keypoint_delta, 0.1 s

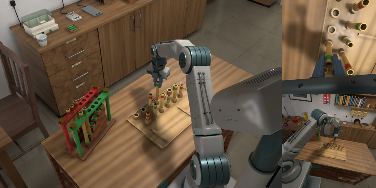R 91 968 1084, 0 100 0, 88 0 -47, 16. Base. Camera 1119, 0 69 72, 100 0 0

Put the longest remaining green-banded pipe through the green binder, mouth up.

R497453497505500497495500503 B500500500
